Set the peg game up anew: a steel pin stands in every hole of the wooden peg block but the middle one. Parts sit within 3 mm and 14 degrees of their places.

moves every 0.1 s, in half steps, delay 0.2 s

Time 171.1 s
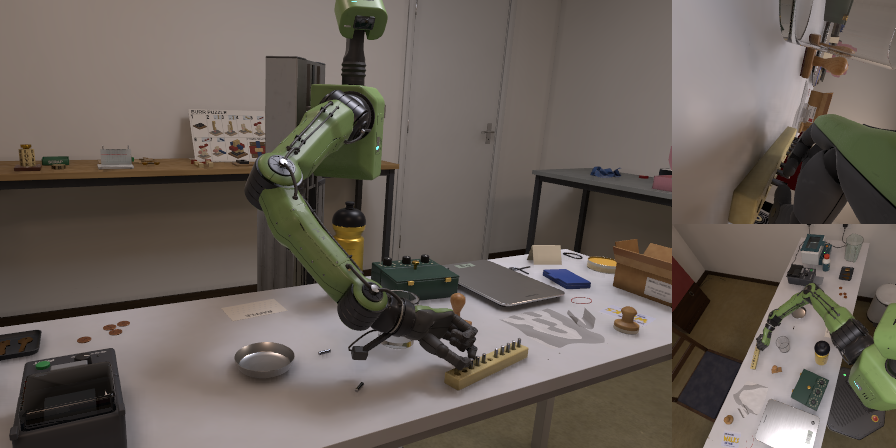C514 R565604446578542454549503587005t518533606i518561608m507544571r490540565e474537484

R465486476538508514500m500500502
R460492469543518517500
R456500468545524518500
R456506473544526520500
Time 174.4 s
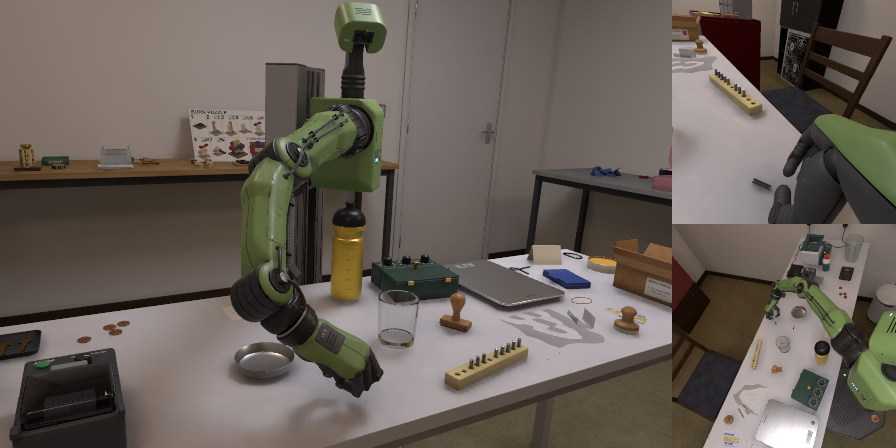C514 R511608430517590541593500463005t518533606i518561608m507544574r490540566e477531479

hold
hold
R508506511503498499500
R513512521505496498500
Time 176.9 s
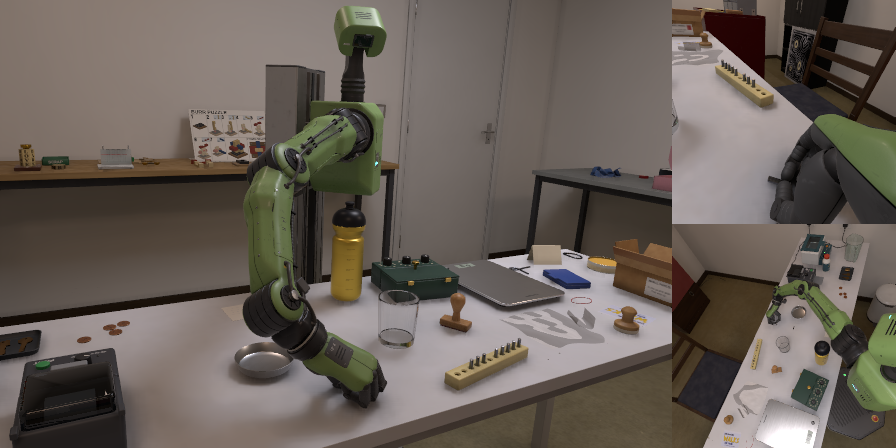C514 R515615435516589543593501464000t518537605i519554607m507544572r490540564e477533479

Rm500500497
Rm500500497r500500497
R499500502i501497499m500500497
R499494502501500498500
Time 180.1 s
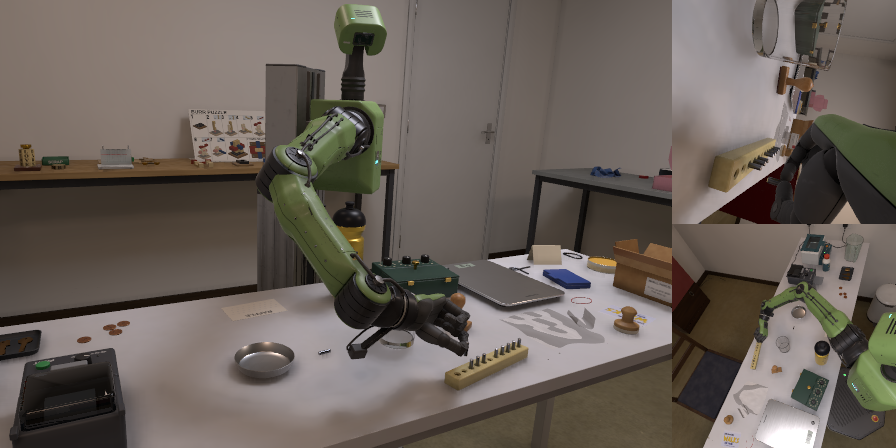C514 R561596443586545477527498596000t518537606i519553608m507544567r490542560e480533478

hold
R500500500500500500500
hold
R499510502502504501500
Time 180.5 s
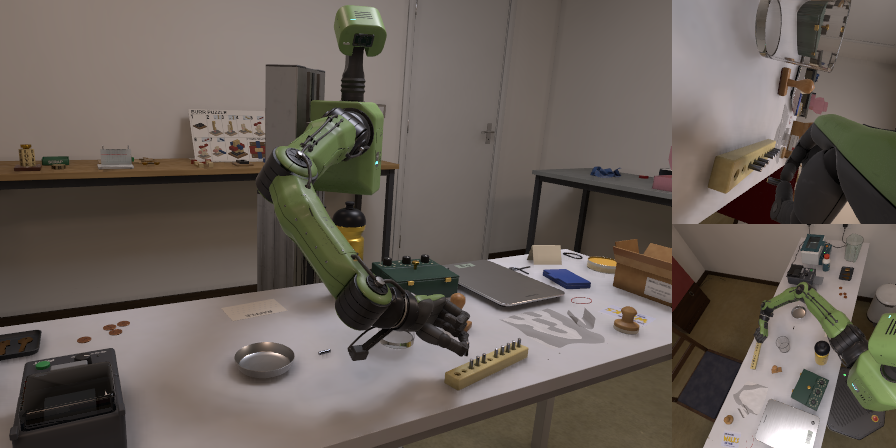C514 R561596443587545478526498597000t518537606i519553608m507544567r490542560e480534478

R500522504501508503500
R500526504501510503500
R499524502501510503500
R500520500501510503500
R502516501499508502500
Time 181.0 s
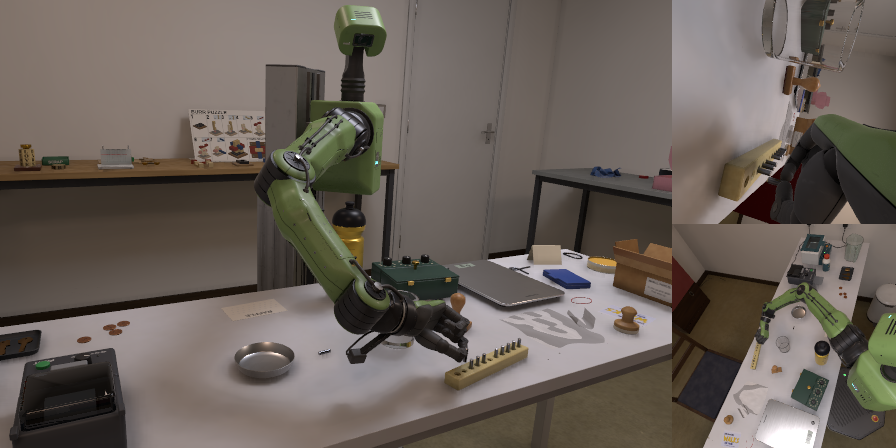C514 R561600444585546474530497595000t518537606i519553608m507544567r490542560e479535479

R502510501500506500500
R500506500500504500500
R500506500499504502500
hold
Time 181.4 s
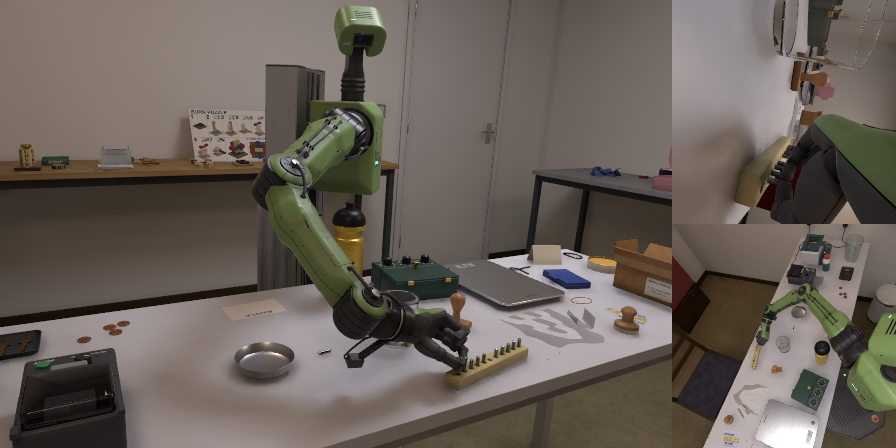C514 R561604443583547470536497593000t518537606i519553608m507544567r490542560e478538480

R499502502500502500500
hold
hold
hold
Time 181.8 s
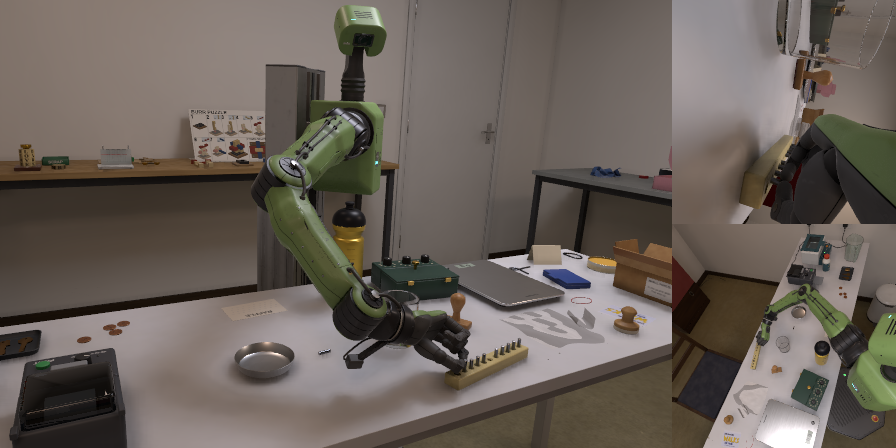C514 R561605443582547468538498593000t518537606i519553608m507544567r490542560e478538480

Rt500501500i500498499m500500501
Ri500499500
Rt500499500i500501500m500500499
Rt500498500i500502500m500500499
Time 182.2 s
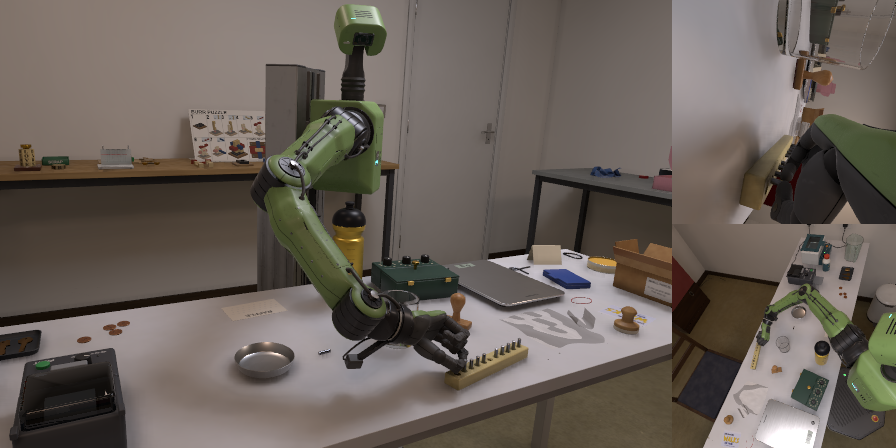C514 R561605443582547468538498593000t518537606i519553608m507544567r490542560e478538480

Rt500496501i500504500
Rt500497500i499506500m500500502r500499502
Ri499505500m500499505r500499504
Rm500500506r500499505
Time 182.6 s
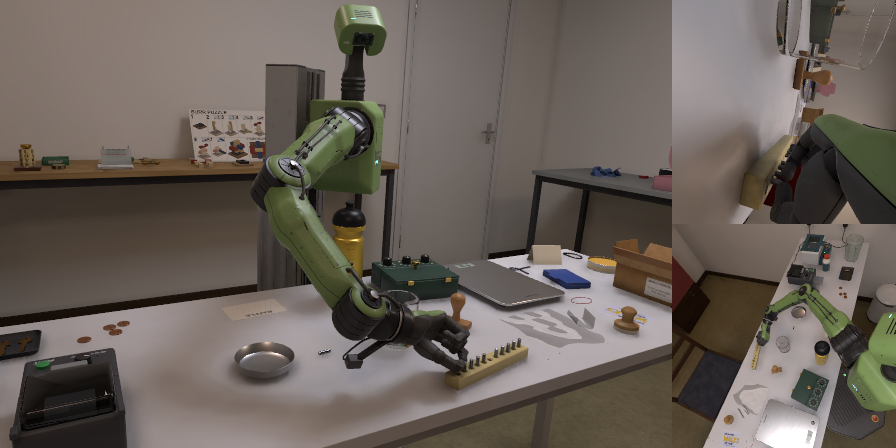C514 R561605443582547468538498593000t518535606i519555608m507544567r490542560e478538480

hold
Rr500500502
Rm499500502r500500501
hold
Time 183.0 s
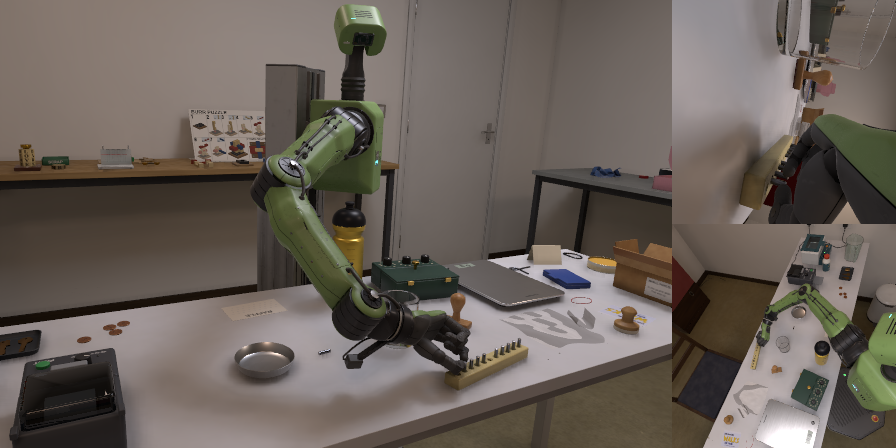C514 R561605443582547468538498593004t518533606i518561608m507544572r490540565e478538480

hold
R500498500
R500488500e500488500
R500474500e500474500
R501462503e500462500
R501452503e501456498
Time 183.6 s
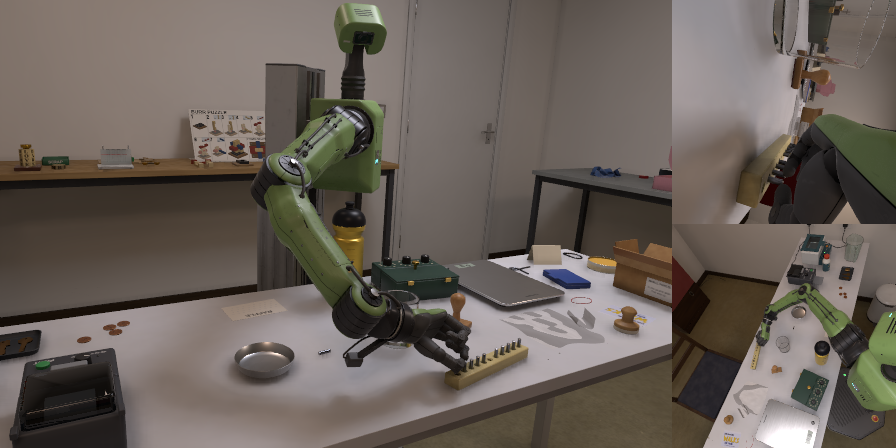C514 R561603443582547468538498593004t518533606i518561608m506544574r490540566e478537480

R499444502e504450497
R499442502e504450497
R499450502e501454498
R499452502e500454500
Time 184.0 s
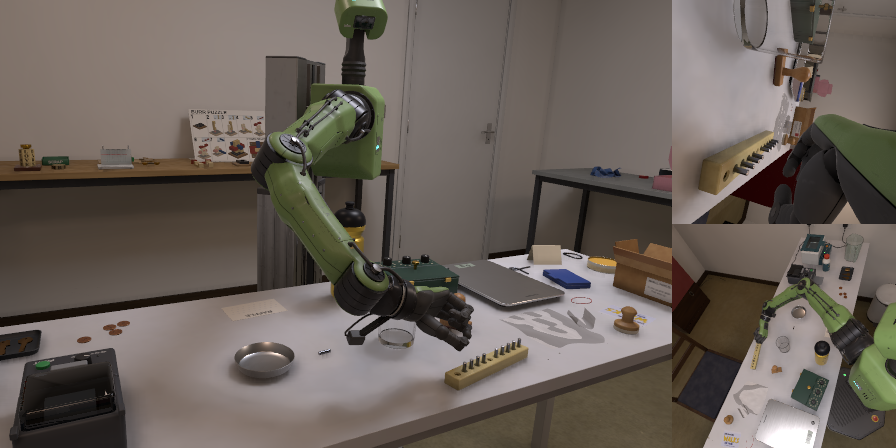C514 R562593443582547469537497593004t518533606i518561608m506544574r490540566e478528480

R498454503e500456500
R498452503e500454500
R498452503e500454500
R499452502e500454500
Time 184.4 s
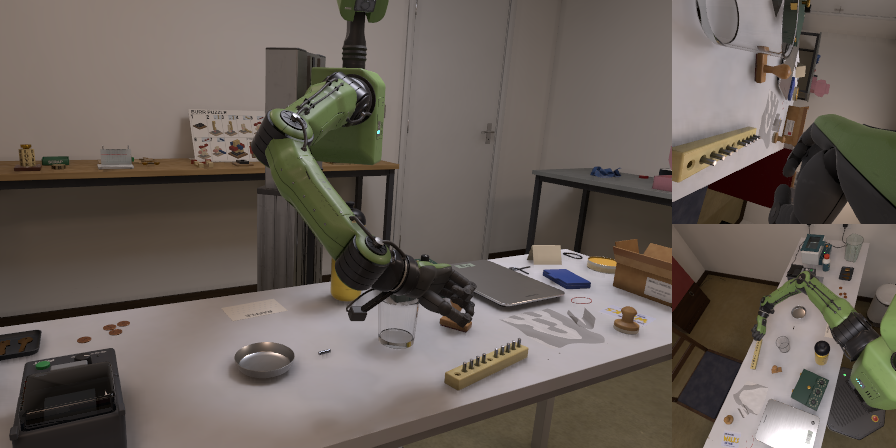C514 R562582443582547469537497593004t518533606i518561608m506544574r490540566e478517480

R499452502e500454500
R498452503e500456500
R498454503e500456500
R498460503e497458501
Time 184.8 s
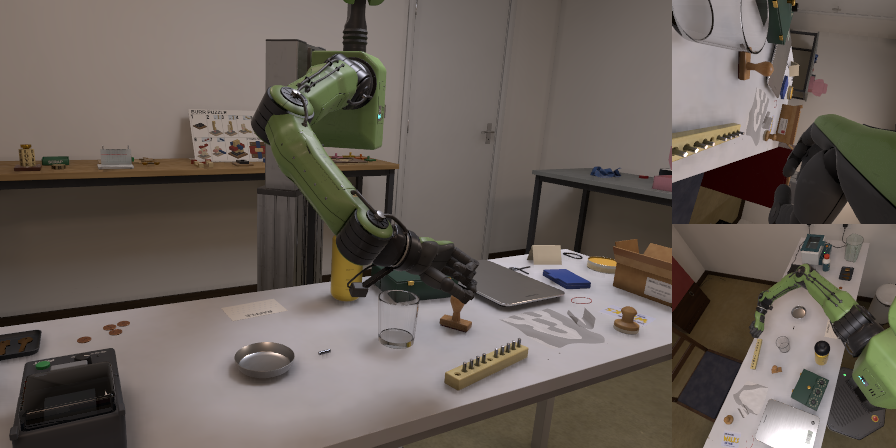C514 R562572443582547469537497593004t518533606i518561608m506544574r490540566e478507480

R499472502e496468503
R499484502e499482502
hold
hold
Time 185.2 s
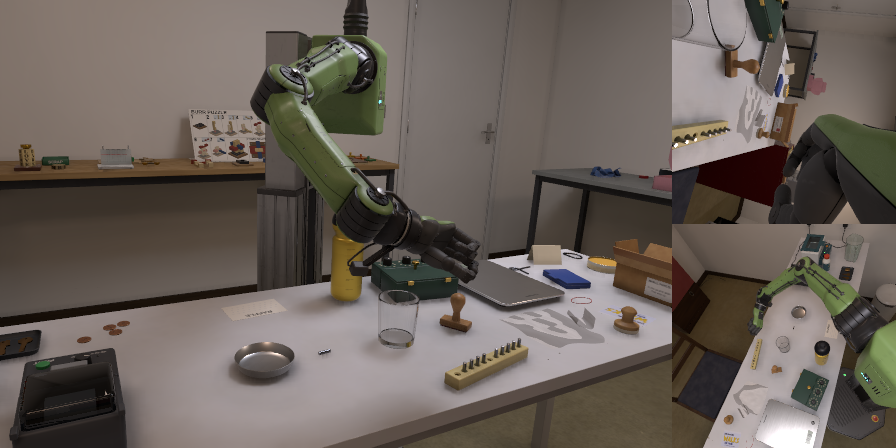C514 R561565443582547468538498593004t518533606i518561608m506544574r490540566e478499480

hold
hold
R500500500502500501500
R494506499508504502500
R485516498513510505500
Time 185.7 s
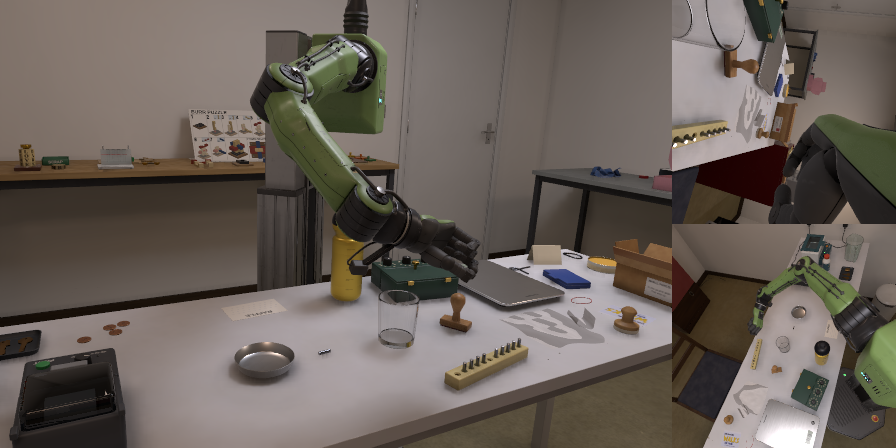C514 R561565443582547468538498593004t518533606i518561608m506544574r490540566e478498480

R476528498523516508500
R466536499533522511500
R459544500541528513500
R453546502544530515500
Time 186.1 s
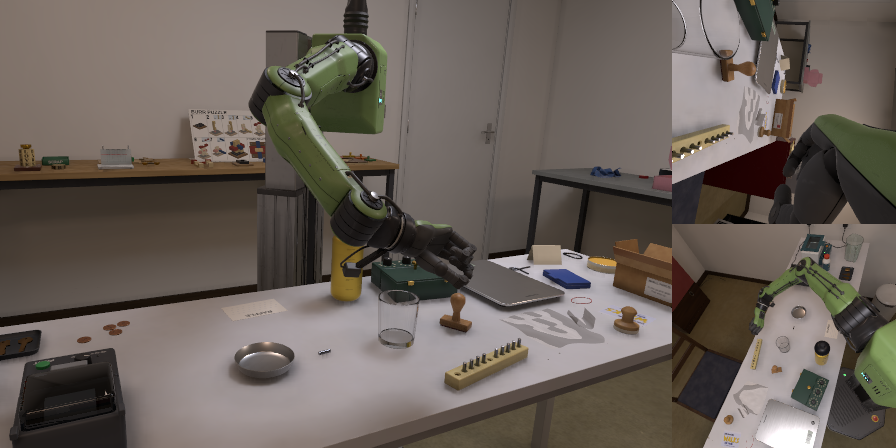C514 R558569443578554467544490589004t518533606i518561608m506544574r490540566e476500481

R451546502544532515500
R451546502544532515500
R450546504543532517500
R449542506543532517500
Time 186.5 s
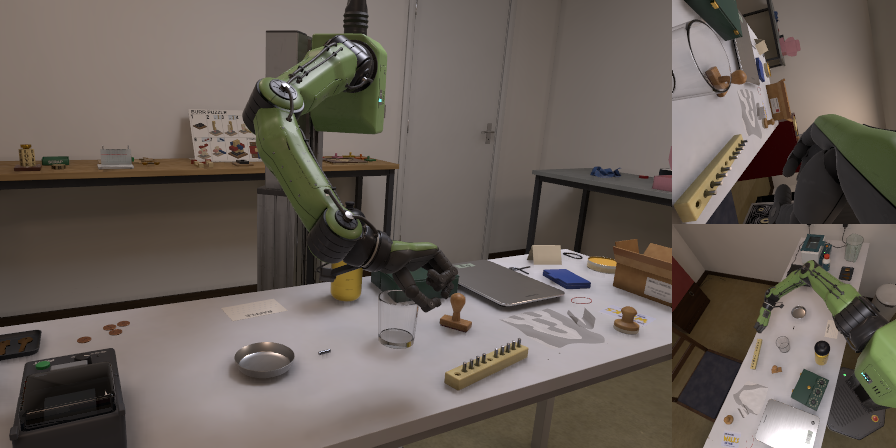C514 R548579444564571472564470571004t518533606i518561608m506544574r490540566e473505484

R448540508544532515500
R445540508544534515500
R445538508543534517500
R445534508541534516500
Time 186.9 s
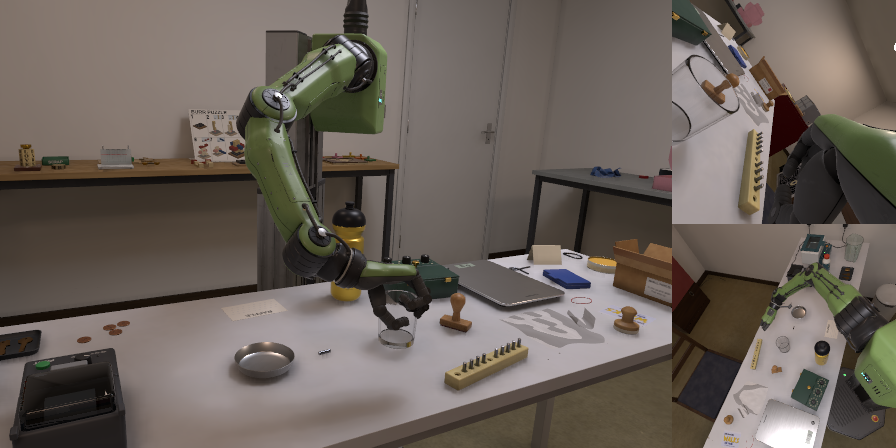C514 R536589445549585484582460541004t518533606i518561608m506544574r490540566e470508487

R446534511541536516500
R445532513541536516500
R443530516542536514500
R442528518541536513500
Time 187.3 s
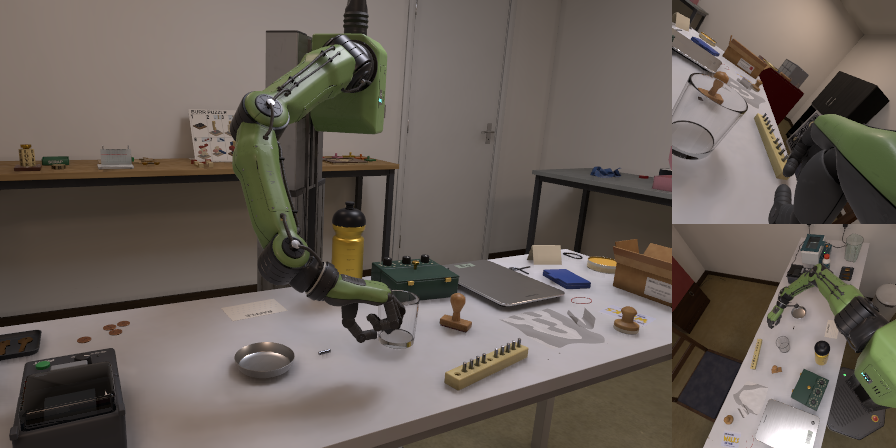C514 R523597448536593501593464505004t518533606i518561608m506544574r490540566e466510490

R440528522540536515500
R439526523539536517500
R440522522539538517500
R443518521536536513500
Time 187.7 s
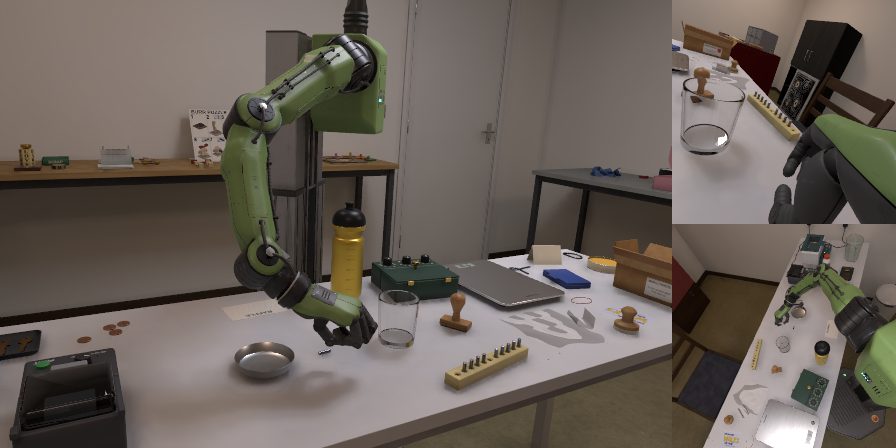C514 R511603453529593521593478470004t518533606i518561608m506544574r490540566e462511493

R453514519528530511500
R466510516520520509500
R484504507510510506500
R496500503
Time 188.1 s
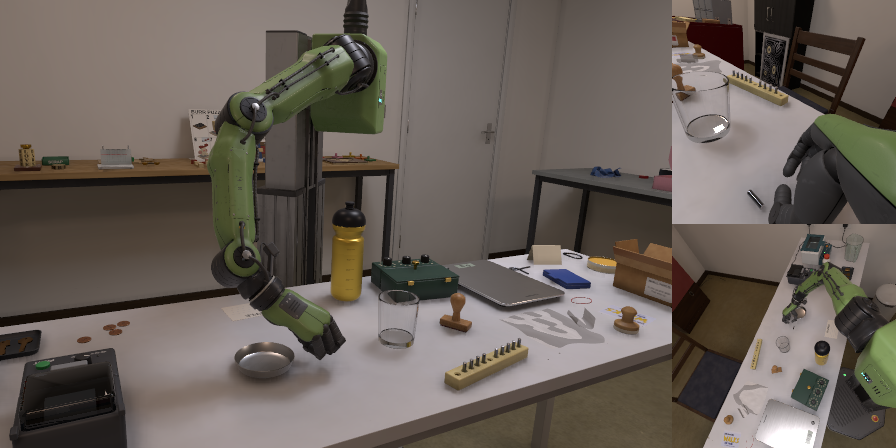C514 R498608458528589537583498444004t518533606i518561608m506544574r490540566e458511495

hold
R500500500500500500500
R502500501
R508504511
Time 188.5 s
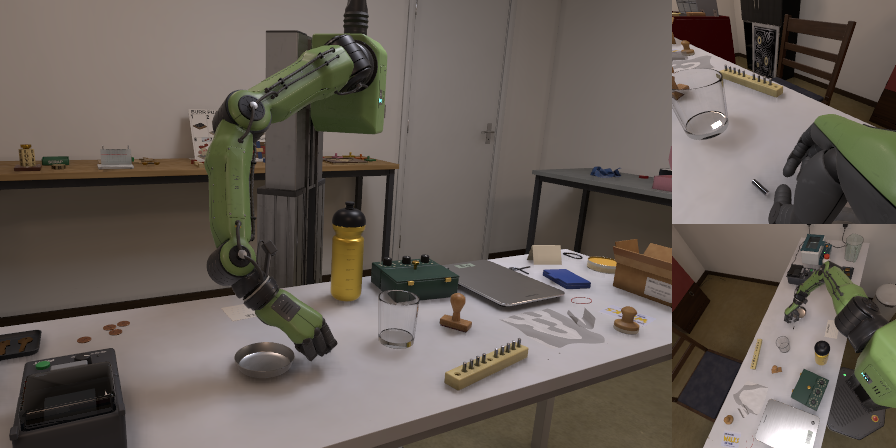C514 R496608459527587540580503440004t518533606i518561608m506544574r490540566e457510496

R513510521
R514518524
R512520520497502501500
R507520513496504500500
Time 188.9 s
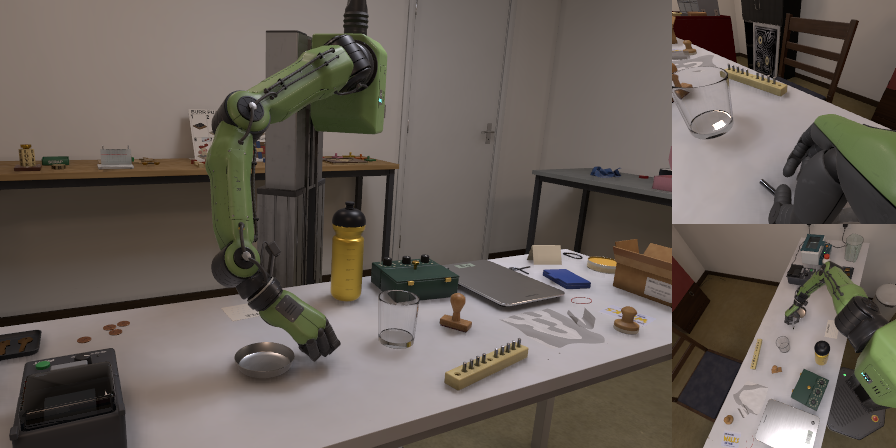C514 R498610462527587541580503440004t518533606i518561608m506544574r490540566e457510496

R503516506496504500500
R502512501
R502508501497502501500
hold
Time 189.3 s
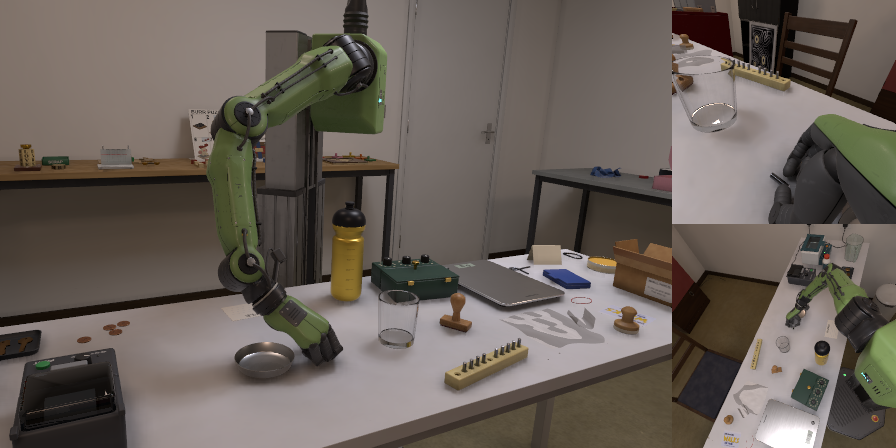C514 R499614464528588537578501438004t518533606i518561608m506544574r490540566e455513499

R499502502
hold
hold
Rt500505501i501496501
hold
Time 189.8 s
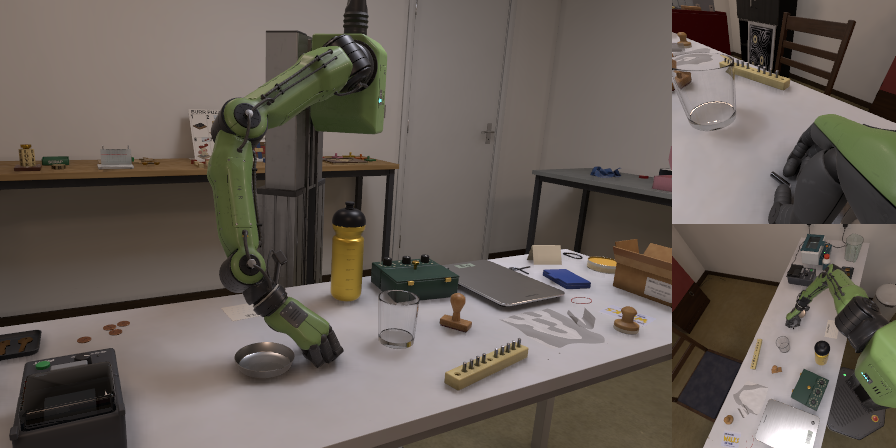C514 R499614464528589536578501437004t518533606i518560607m506544574r490540566e455514499

Ri500496500
Rt499502500i500495500
Ri500495500
Rt499497500i499500500
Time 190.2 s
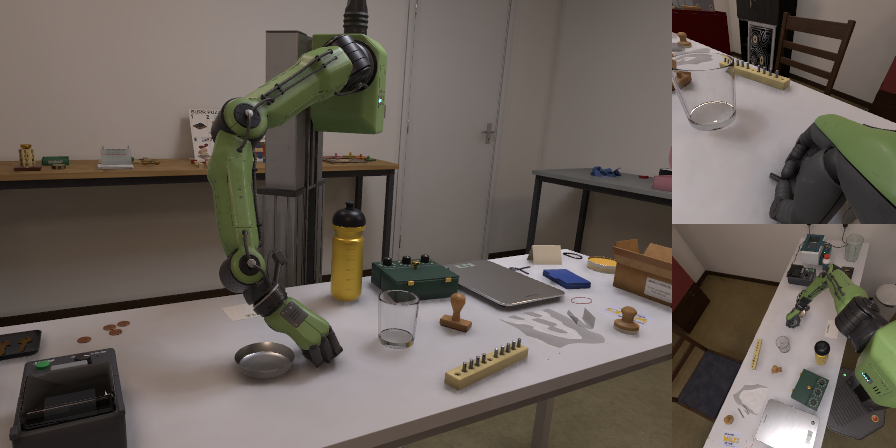C514 R499614464528589536578501437000t518538606i519556608m506544574r490540566e455514499

Rt499500499i500499499m500500499r500500499
Rt500502498i500499498m500500497r500500497
Rt500503499i500497499
Rm500500497r500500497
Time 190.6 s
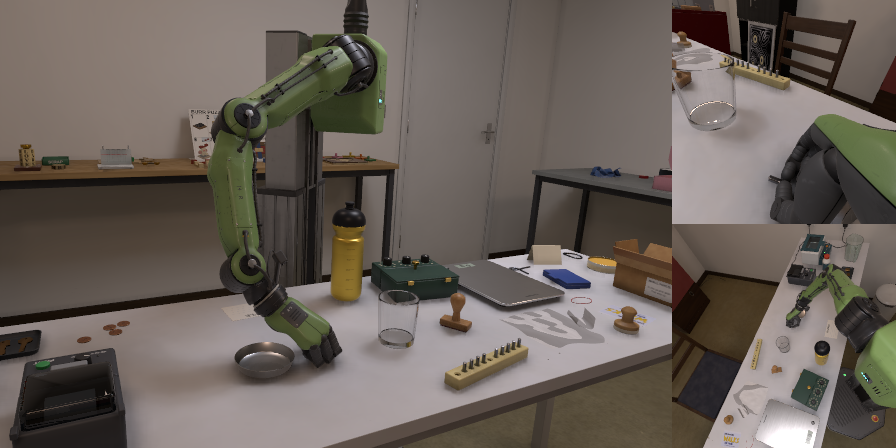C514 R500614464528589536578501437000t518537606i519554607m506544573r490540565e455514499

Rm500500497r500500497
hold
Rm500500497r500500497
R499496502503498499500
